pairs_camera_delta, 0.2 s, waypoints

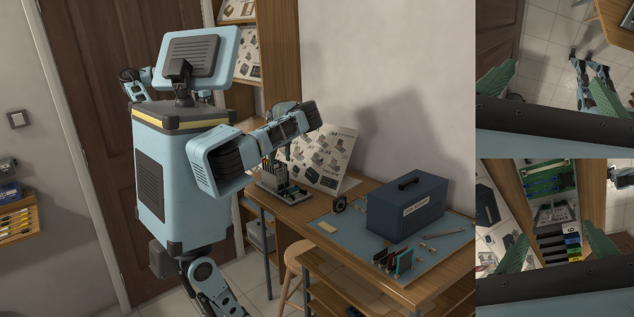R 189 12 1569, 12 92 38, -85 29 -44, 80. L -163 -220 1720, 12 92 39, 57 26 -78, 110. Base. Camera 791, -12 -92 -39

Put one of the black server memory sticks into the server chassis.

R: position x=-2 y=-18 z=-8 rotation rx=-0.1 ry=+0.0 rz=+0.0 | L: position x=+0 y=+0 z=+0 | base forward=+0 left=+0 turn_left=+0.0
